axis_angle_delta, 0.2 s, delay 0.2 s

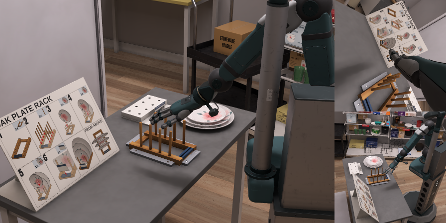R 194 419 157, 23 4 -97, 5 100 5, 30, tips 62 100 75, 25 141 100, 4 149 106. Base. Camera -1222 312 939, 89 10 -45, 11 -99 0

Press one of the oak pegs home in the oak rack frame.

gripper: 0.0; thumb: -2.0 -3.5 1.4; index: -0.8 -8.5 2.7; middle: 0.1 -10.1 -1.0
base: 0.0 0.0 0.0
